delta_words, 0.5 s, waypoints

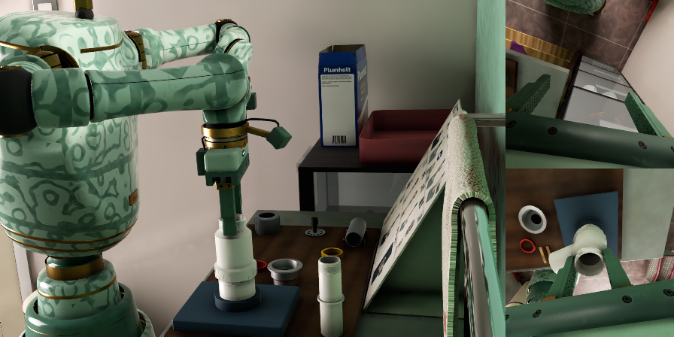R -52 348 988, 0 100 0, -14 0 -99, 40. L -54 361 1589, 0 100 0, 14 0 99, 110. Base. Camera 514, -2 26 97, 100 6 0

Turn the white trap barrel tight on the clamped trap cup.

R left 1 ccw 63 close 9 L right 0 tipaway 0 B500500500
